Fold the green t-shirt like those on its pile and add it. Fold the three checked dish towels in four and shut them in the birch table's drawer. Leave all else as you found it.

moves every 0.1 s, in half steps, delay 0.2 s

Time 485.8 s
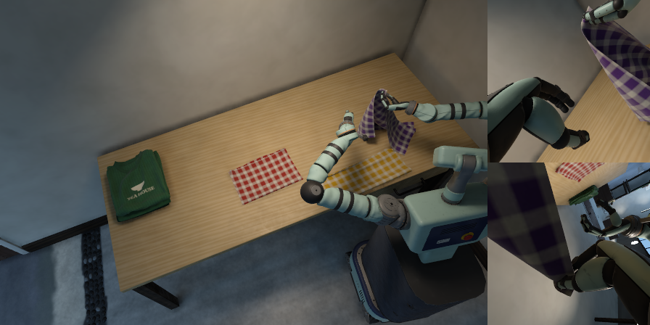C559 R636812512454480587411516457000t512536605i518541605m502542607e748805468 L595833487514592537486538409040t513487604i518434605m504434605e544809388

R496444510467486496500 L487524476504510504500
R496442510469488497500 L490522479504510504500
R494440511470488496500 L493522482504510504500
R494442511472486492500 L493518484504508504500
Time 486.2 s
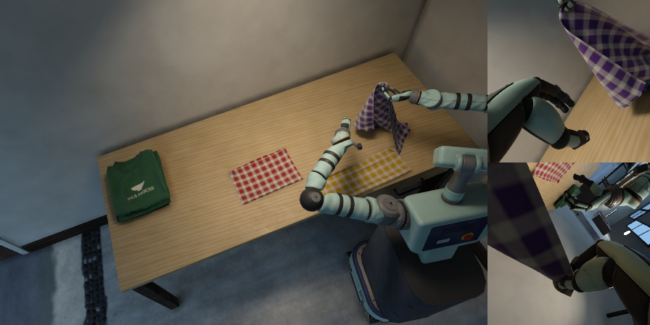C559 R634801515446501584416507446000t512536605i518541605m502542607e745792462 L592839482513591539478541412040t513487604i518434605m504434605e543810380

R493444510474486489500m503485491 L494514486503506503500
R492446509477486486500 L498512487503506500500
R493450507479486485500 L500510489501506499500
R499468501487492490500 L500504494
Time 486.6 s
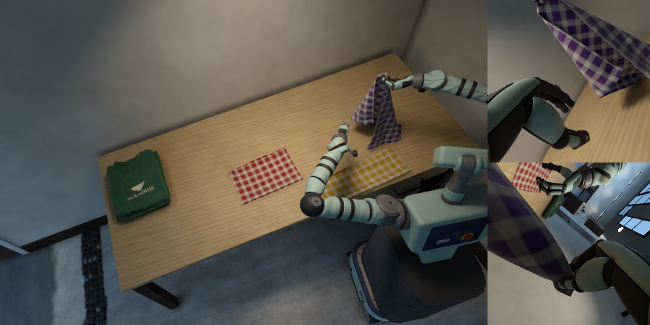C559 R632790517438521576423500437000t512536605i518541605m502542607e734780456 L590844479514590541472543414040t513487604i518434605m504434605e543810376

R501486499
R504496499500500500500
hold
hold
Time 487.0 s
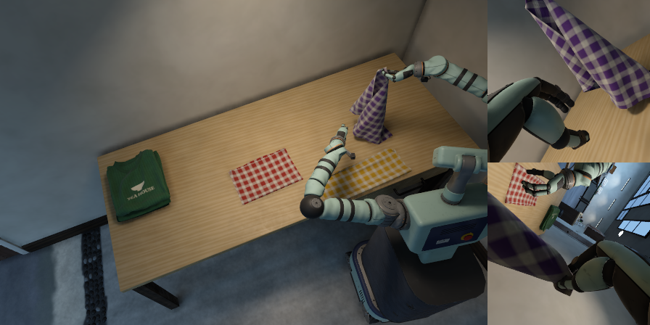C559 R631785518436531571426500433000t512536605i518541605m502542607e728779454 L590845479515590541470544415040t513487604i518434605m504434605e543810375

hold
hold
hold
hold
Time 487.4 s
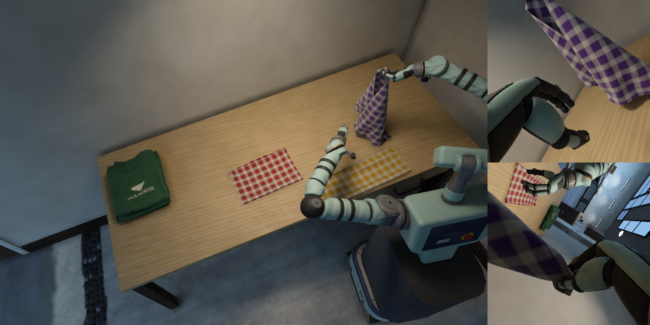C559 R631785518436531571426500433000t512536605i518541605m502542607e728779454 L590845479515590541470544415040t513487604i518434605m504434605e543810375

hold
hold
hold
hold
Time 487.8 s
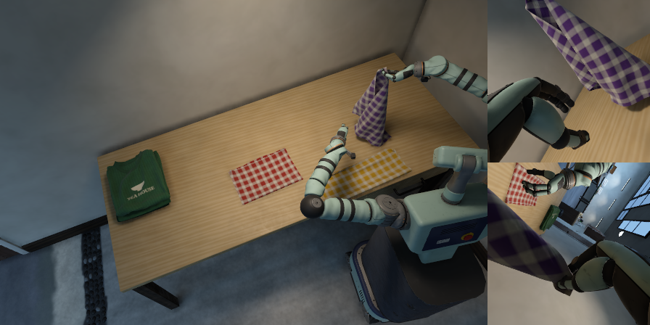C559 R631785518436531571426500433000t512536605i518541605m502542607e729779454 L590845479515590541470544415040t513487604i518434605m504434605e543810375

hold
hold
hold
hold
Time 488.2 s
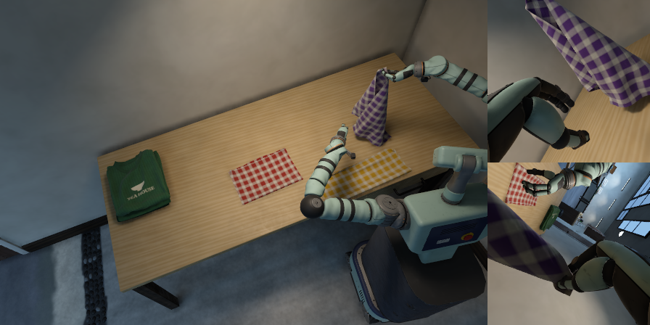C559 R631785518436531571426500433000t512536605i518541605m502542607e729779454 L590845479515590541470544415040t513487604i518434605m504434605e543810375

hold
hold
hold
hold
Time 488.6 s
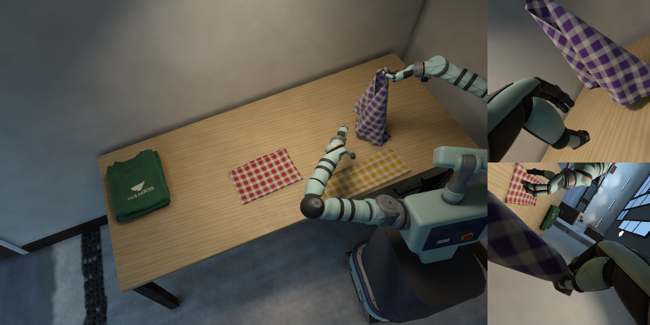C559 R631785518436531571426500433000t512536605i518541605m502542607e729779454 L590845479515590541470544415040t513487604i518434605m504434605e543810375

hold
hold
hold
hold
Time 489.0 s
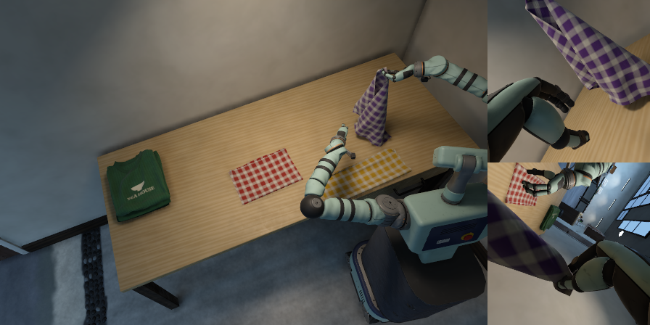C559 R631785518436531571426500433000t512536605i518541605m502542607e729779454 L590845479515590541470544415040t513487604i518434605m504434605e543810375

hold
hold
hold
hold
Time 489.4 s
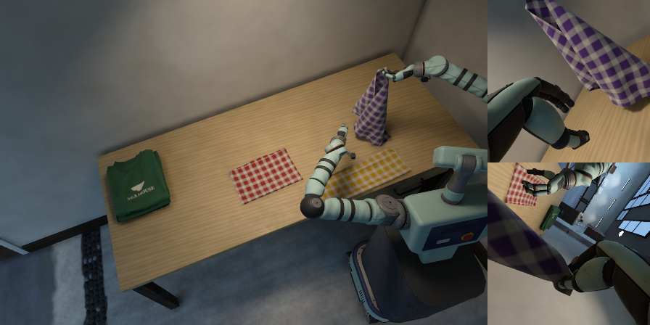C559 R631785518436531571426500433000t512536605i518541605m502542607e729779454 L590845479515590541470544415040t513487604i518434605m504434605e543810375

hold
hold
hold
hold
hold
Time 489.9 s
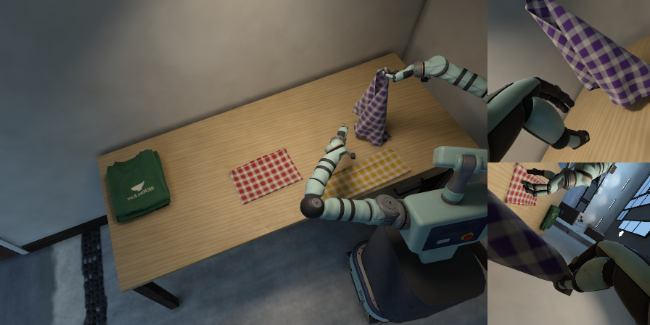C559 R631785518436531571426500433000t512536605i518541605m502542607e729779454 L590845479515590541470544415040t513487604i518434605m504434605e543810375

hold
hold
hold
hold
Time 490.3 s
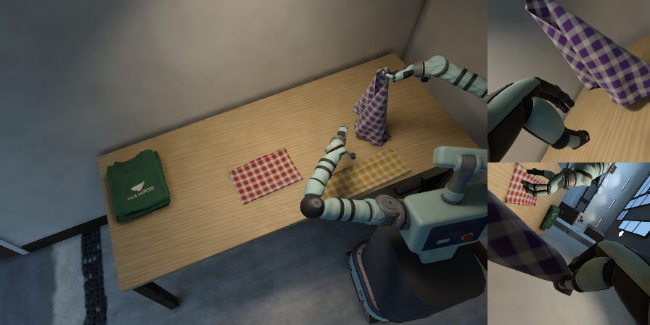C559 R631785518436531571426500433000t512536605i518541605m502542607e729779454 L590845479515590541470544415040t513487604i518434605m504434605e543810375

hold
hold
Le496508507
hold
Le496512507
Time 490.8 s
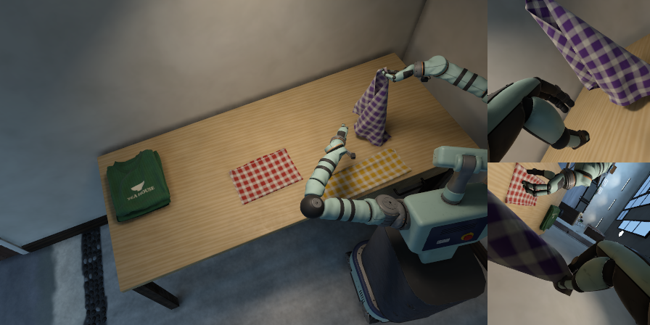C559 R631785518436531571426500433000t512536605i518541605m502542607e729779454 L590845479515590541470544415040t513487604i518434605m504434605e543810375

hold
Le494518506
Le493524507
Le492530509
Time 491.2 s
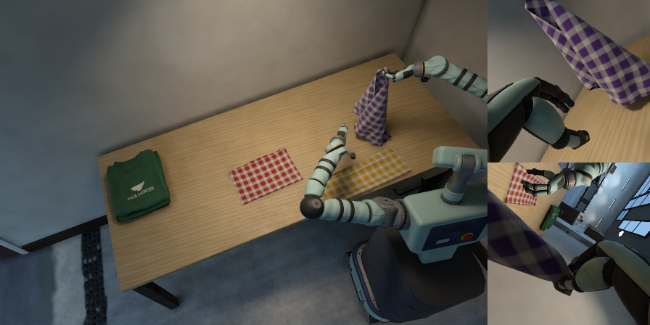C559 R631785518436531571426500433000t512536605i518541605m502542607e728779454 L590845479515590541470544415040t513487604i518434605m504434605e543812376

Le489542511
L503498497e485564513
Le485588521
R503496497 Le489600528
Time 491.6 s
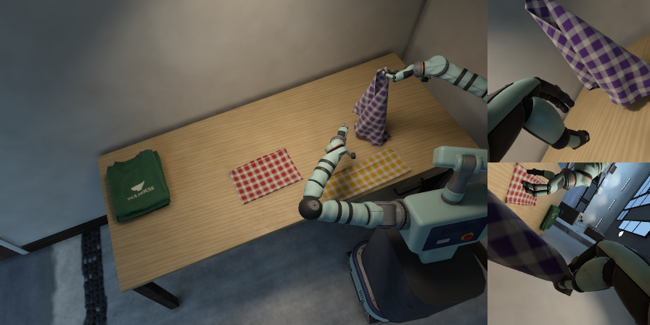C559 R631785518436531571426500433000t512536605i518541605m502542607e729779454 L590845479515590541470543415040t513487604i518434605m504434605e540820377

R506482494504496504500 L501496496496500496500e495582525
R508464491509492508500 L501498493490498487500e500542517
R510454487511492511500 L504498493486498483500
R510454484510490513500 L506500491484498482500
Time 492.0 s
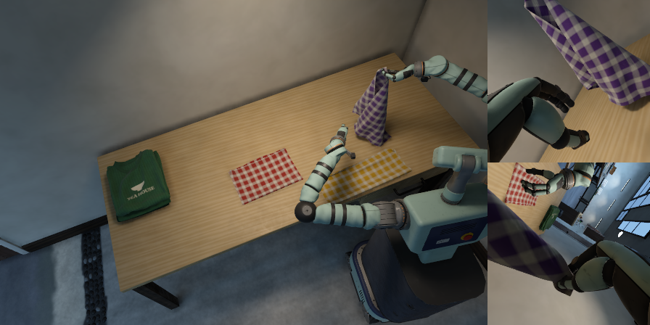C559 R631782517433527570428500431000t512536605i518541605m502542607e730779455 L590845478519591537473542413040t513487604i518434605m504434605e539836381

R510454484511490514500 L503500491484496482500
R510458487511490514500 L501502493484496482500
R510462487511490511500 L501502493484498482500
R510466484511492511500 L501502493484498482500
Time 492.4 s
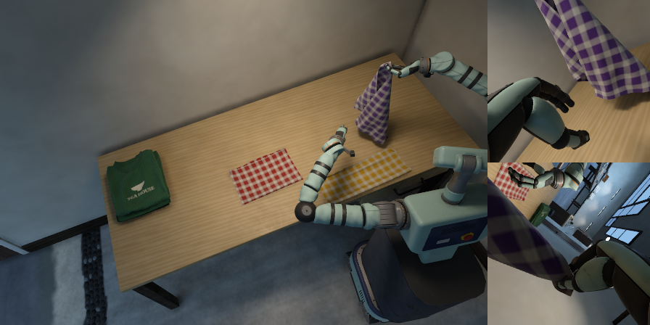C559 R632773515427516567432499426000t512536605i518541605m502542607e732780456 L591846477530591528479535409040t513487604i518434605m504434605e539834381

R508472483511490514500 L501502493484496482500
R511476483511488514500 L503502494486496483500
R513480484507486510500 L503502494489496483500
R511484483503480508500 L504502493491496483500
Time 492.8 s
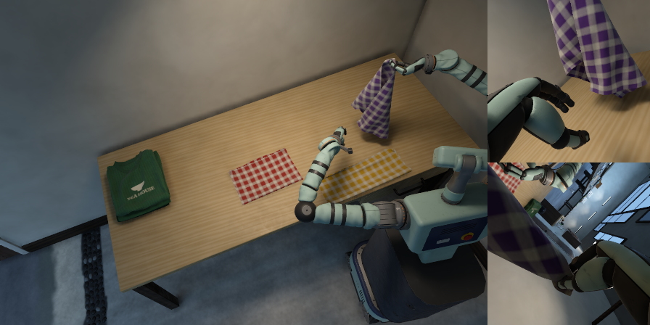C559 R633766512422503562438500422000t512536605i518541605m502542607e735782457 L591847475542589518486526405040t513487604i518434605m504434605e539834381

R511484480501476507500 L503502491493494482500
R511486480501476507500 L503502491493494482500
R511486480503476506500 L504502493494496483500
R511488480503476506500 L506504494494496483500
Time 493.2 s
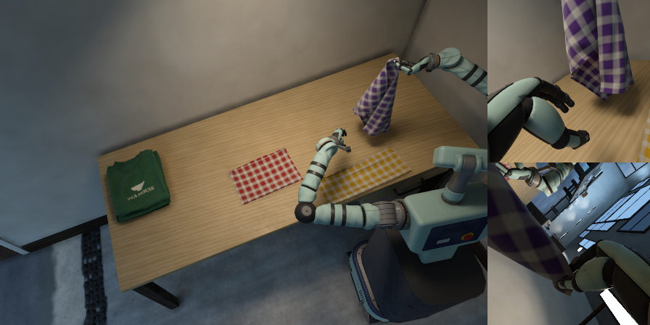C559 R635763508413497550450499413000t512536605i518541605m502542607e734786460 L592848474554583514493521403040t513487604i518434605m504434605e539836379

R513488479501476507500 L506504494493494484500
R513488479501476507500 L504502493491494483500
R513488476501474507500 L506502494493496482500
R511490474501474507500 L506504494494496483500
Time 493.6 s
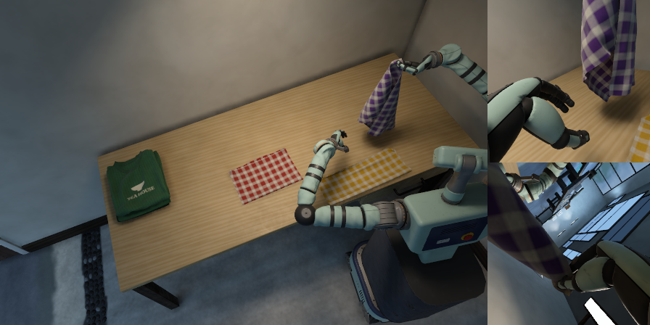C559 R637761504406492533467498406000t512536605i518541605m502542607e731788462 L593850474563577512499517401040t513487604i518434605m504434605e539838378

R511490474501476507500 L506504494494494483500
R511492474501476507500 L506504494494494483500
R514492472501476507500 L507502496494496483500
R513494470501476504500 L508502494491496483500
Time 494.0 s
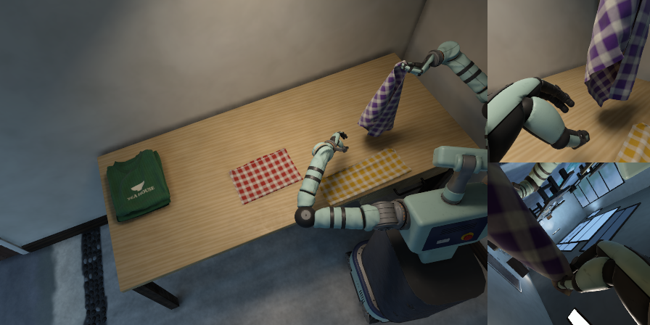C559 R639759498402487515485498401000t512536605i518541605m502542607e726791463 L594851473573568511505511401040t513487604i518434605m504434605e539841376

R513494470503476506500 L508502494491494483500
R513496470501476507500 L507504496494494483500
R514496469501476507500 L507504496494496483500
R512496467501476507500 L507504496494496483500
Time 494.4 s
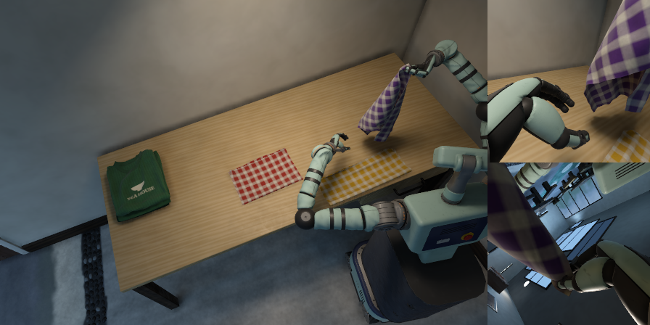C559 R641758492402483497503499400000t512536605i518541605m502542607e722792464 L596852472581558511510505401040t513487604i518434605m504434605e539844375

R510498476501482504500 L506502497494496489500
L506498497499498496500
L503496497
hold
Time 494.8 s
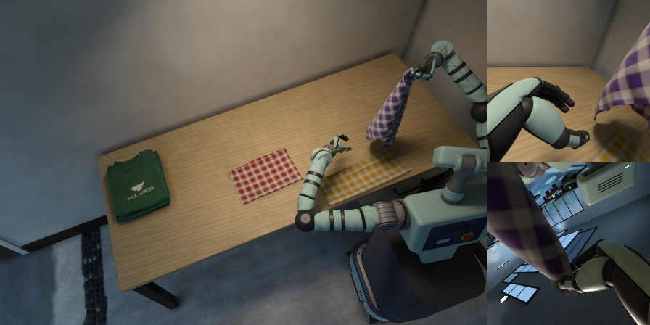C559 R642757487404480482518500402000t512536605i518541605m502542607e718793464 L597853472586550511513500401040t513487604i518434605m504434605e539845375

hold
hold
R504498493
R506500491
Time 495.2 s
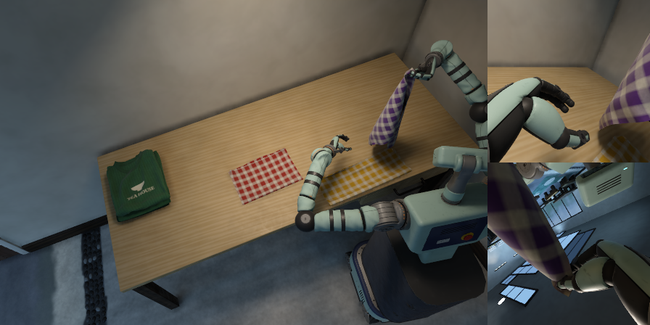C559 R642757487404479482518500402000t512536605i518541605m502542607e718793464 L597853472586550511513500401040t513487604i518434605m504434605e539846375

hold
R506498494
hold
hold
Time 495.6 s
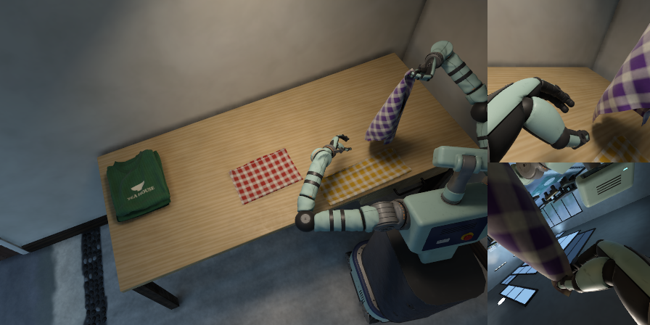C559 R643758487404479482518500402000t512536605i518541605m502542607e719793464 L597853472586550511513500401040t513487604i518434605m504434605e539846375

hold
hold
hold
hold
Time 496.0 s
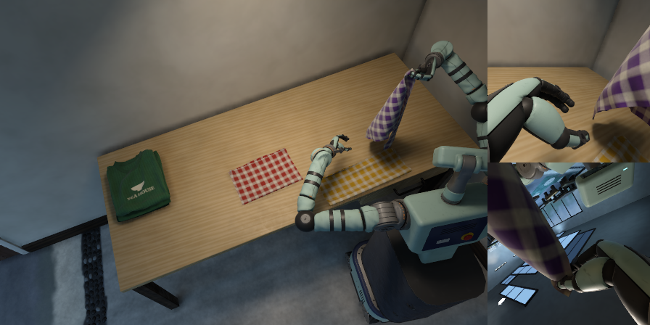C559 R643758486404480482518500402000t512536605i518541605m502542607e719793464 L596853472586550511513500401040t513487604i518434605m504434605e539846375

hold
hold
hold
hold
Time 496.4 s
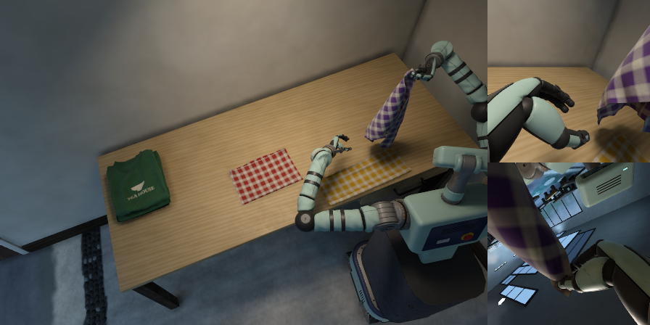C559 R643758487404479482518500402000t512536605i518541605m502542607e719793464 L597853472586550511513500401040t513487604i518434605m504434605e539846375

hold
hold
hold
hold
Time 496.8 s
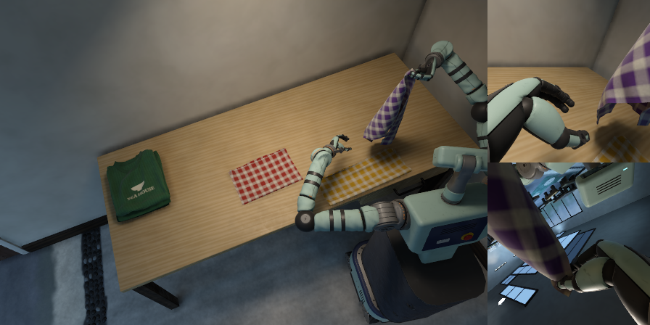C559 R643758487404479482518500402000t512536605i518541605m502542607e719793464 L597853472586550511513500401040t513487604i518434605m504434605e539846375

hold
hold
hold
hold
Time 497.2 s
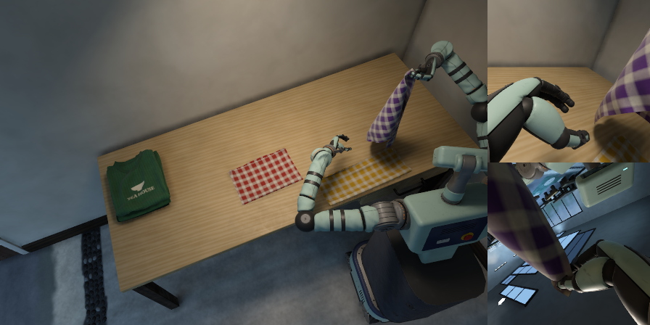C559 R643758487404480482518500402000t512536605i518541605m502542607e719793464 L597853472586550511513500401040t513487604i518434605m504434605e539846375

hold
hold
hold
hold
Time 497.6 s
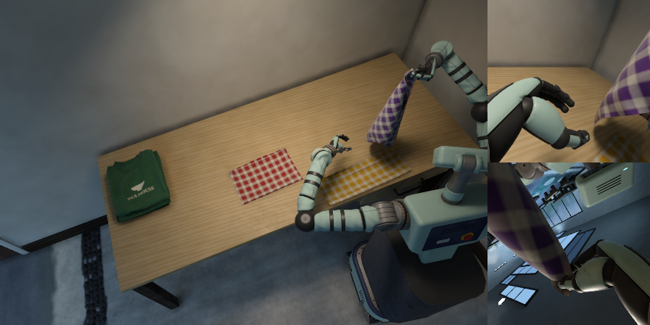C559 R643758487404479482518500402000t512536605i518541605m502542607e719793464 L597853472586550511513500401040t513487604i518434605m504434605e539846375

hold
hold
hold
hold
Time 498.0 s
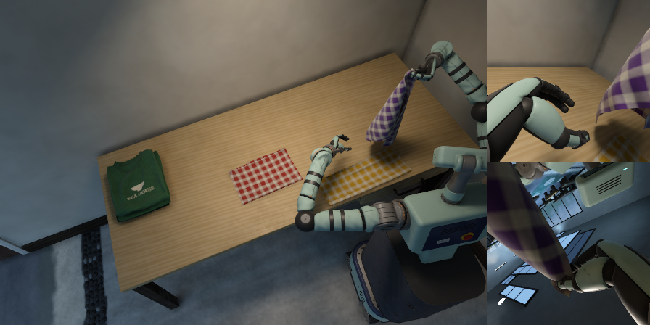C559 R643758487404479482518500402000t512536605i518541605m502542607e719793464 L597853472586550511513500401040t513487604i518434605m504434605e539846375

hold
hold
hold
hold
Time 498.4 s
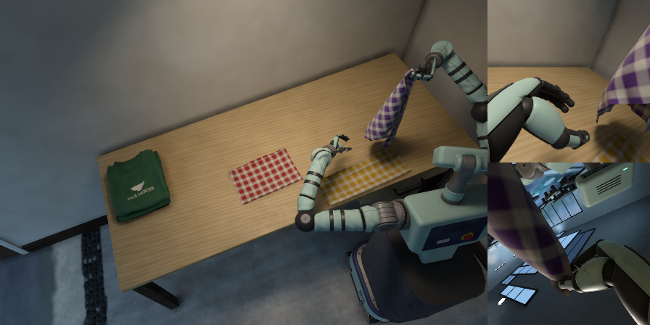C559 R643758487404479482518500402000t512536605i518541605m502542607e719793464 L597853472586550511513500401040t513487604i518434605m504434605e539846375

hold
hold
hold
hold
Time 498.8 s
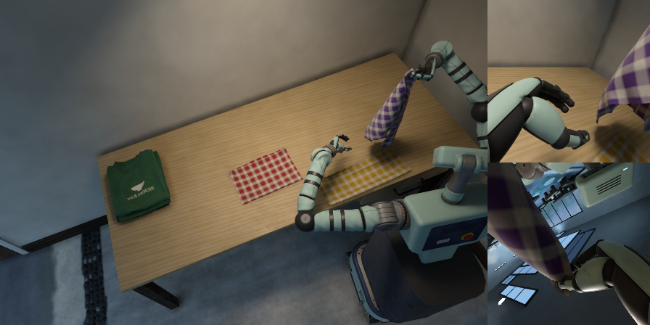C559 R643758487404479482518500402000t512536605i518541605m502542607e719793464 L597853472586550511513500401040t513487604i518434605m504434605e539846375

hold
hold
hold
hold
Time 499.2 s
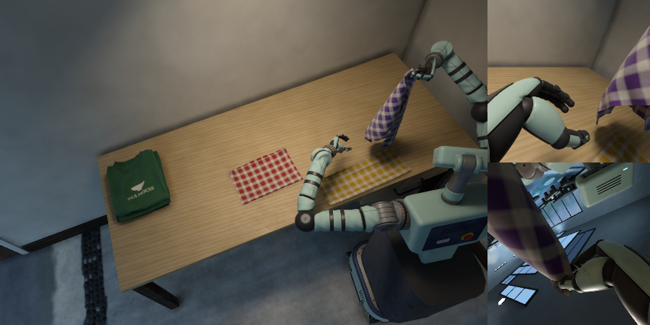C559 R643758487404479482518500402000t512536605i518541605m502542607e719793464 L597853472586550511513500401040t513487604i518434605m504434605e539846375

hold
hold
hold
hold
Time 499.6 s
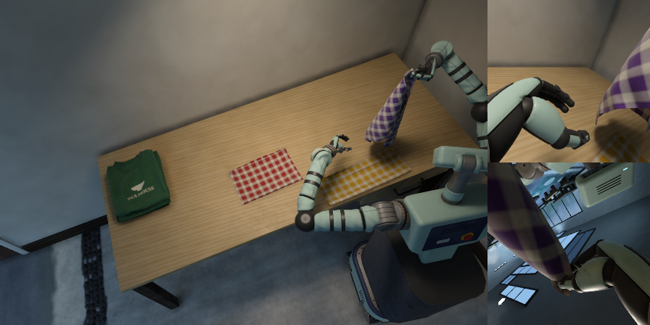C559 R643758487404479482518500402000t512536605i518541605m502542607e719793464 L597853472586550511513500401040t513487604i518434605m504434605e539846375

hold
hold
hold
hold
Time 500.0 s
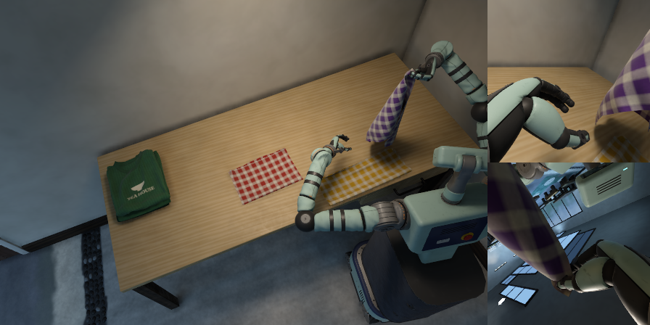C559 R643758487404479482518500402000t512536605i518541605m502542607e719793464 L597853472586550511513500401040t513487604i518434605m504434605e539846375

hold
hold
hold
hold
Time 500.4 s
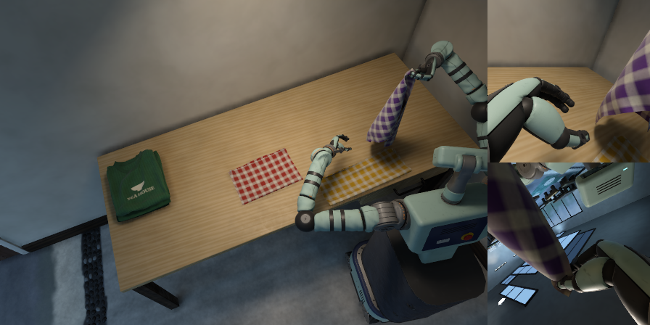C559 R643758487404479482518500402000t512536605i518541605m502542607e719793464 L597853472586550511513500401040t513487604i518434605m504434605e539846375

hold
hold
hold
hold
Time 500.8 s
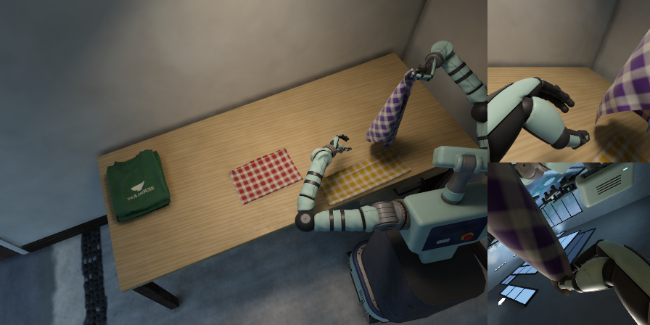C559 R643758487404479482518500402000t512536605i518541605m502542607e719793464 L597853472586550511513500401040t513487604i518434605m504434605e539846375

hold
hold
hold
hold
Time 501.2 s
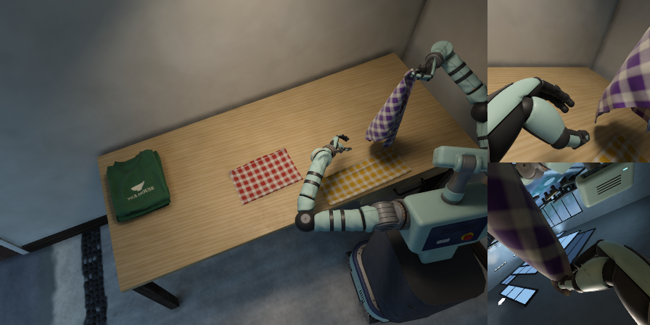C559 R643758487404479482518500402000t512536605i518541605m502542607e719793464 L597853472586550511513500401040t513487604i518434605m504434605e539846375

hold
hold
L518510490501500493500
L537524483501498484500e506542491
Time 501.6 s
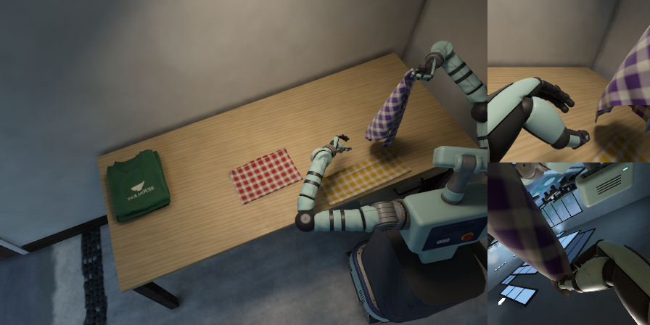C559 R643758487404480482518500402000t512536605i518541605m502542607e719793464 L597853472586550511513500401040t513487604i518434605m504434605e539846375

L542526483501498482500
L544524487503498483500
L545522491503496486500
L545518494501496490500
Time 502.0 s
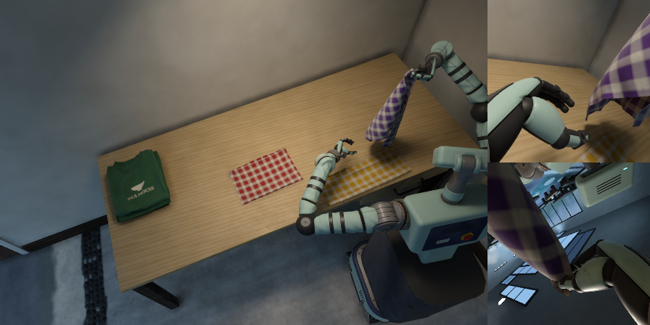C559 R643758486404480482518500402000t512536605i518541605m502542607e719793464 L605858469591539513514500401040t513487604i518434605m504434605e541854373

L548514497501498490500
L549514498503498491500
L551512502503496491500
L550508504500498492500
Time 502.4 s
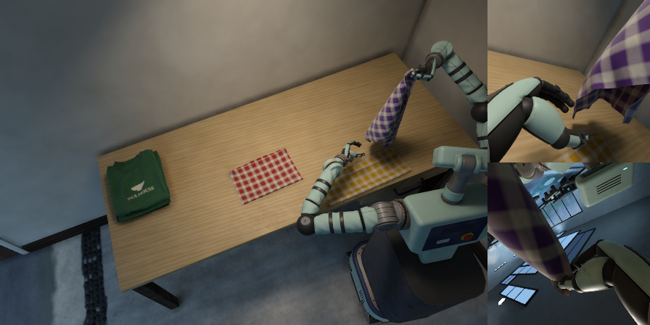C559 R643758486404480482518500402000t512536605i518541605m502542607e719793464 L615863469594531516517500401040t513487604i518434605m504434605e541856375

L531504503
L511498500
L503496497501498501500
hold
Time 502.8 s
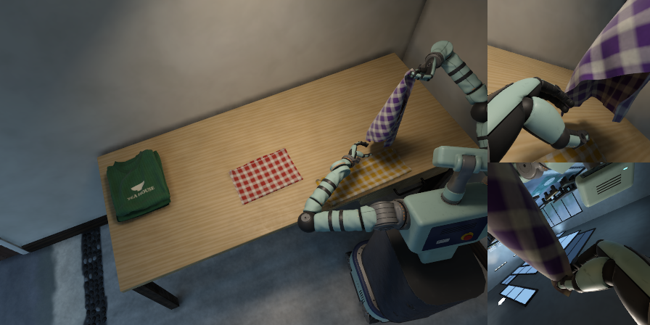C559 R643758487404479482518500402000t512536605i518541605m502542607e719793464 L622864470595528516517499402040t513487604i518434605m504434605e543861379

L503498497500500500500
hold
L503496500
hold
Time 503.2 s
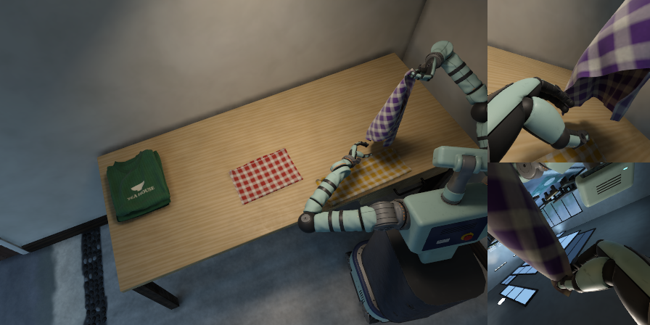C559 R643758486404479482518500402000t512536605i518541605m502542607e719793464 L622864470595528517518500402040t513487604i518434605m504434605e543862379

hold
hold
hold
hold
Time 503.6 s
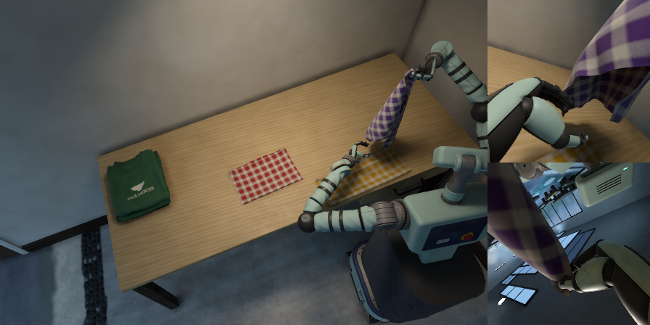C559 R643758486404480482518500402000t512536605i518541605m502542607e719793464 L622864470595528517518500402040t513487604i518434605m504434605e543862379

L520494497501500499500
L535492498501498496500
L541490501500498494500
L540490500501498496500
L537490500501498496500
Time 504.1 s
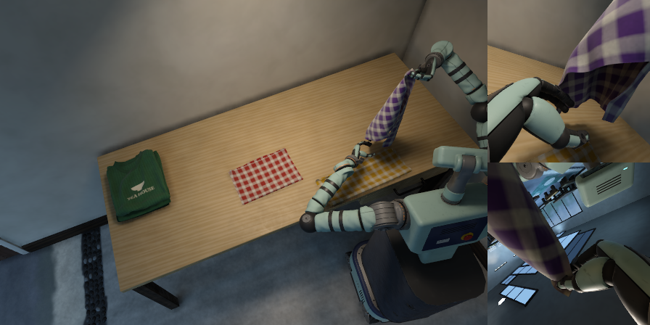C559 R643758487404480482518500402000t512536605i518541605m502542607e719793464 L627863470595525518519499402040t513487604i518434605m504434605e547869382

L533488501
L530488501501500499500
L527488501
L527486501
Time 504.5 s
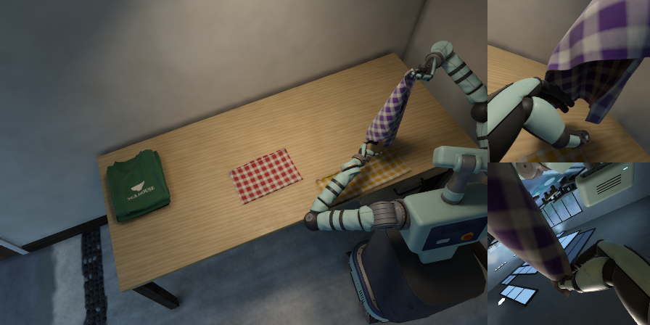C559 R643758486404480482518500402000t512536605i518541605m502542607e719793464 L634861471596523519519500402040t513487604i518434605m504434605e552877387

L524486501
L521486501
L518488501
L513490501
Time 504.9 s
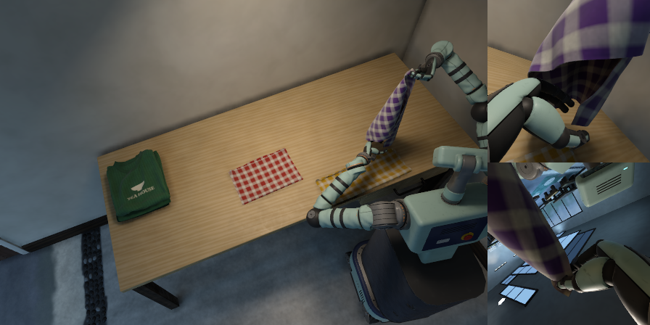C559 R643758487404479482518500402000t512536605i518541605m502542607e719793464 L639859472596523519519500402040t513487604i518434605m504434605e555880392

hold
hold
hold
L504496499t500495500i500505500m500505500
L508496500
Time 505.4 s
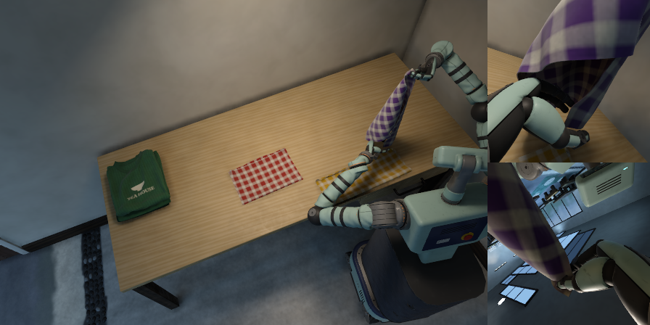C559 R643758487404479482518500402000t512536605i518541605m502542607e719793464 L641858472596523519519500402040t513487604i518434605m504434605e556881394

L511496500i500505500m500505500
L511496500t500496500i500505500m500505500
Li500505500m500505500
Lt500497500i500505500m500505500
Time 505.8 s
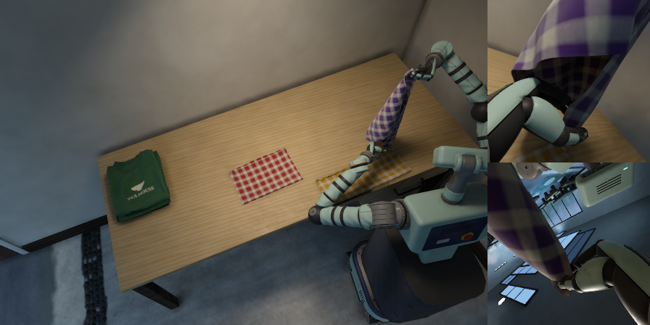C559 R643758487404479482518500402000t512536605i518541605m502542607e719793464 L642858473596523519519500402029t513482604i518440605m504440605e557882395

L501496499t500497500i500506500m500505500
Lt500496500i500506500m500505500
Li500506500m500505500
Lt500496500i500506500m500505500
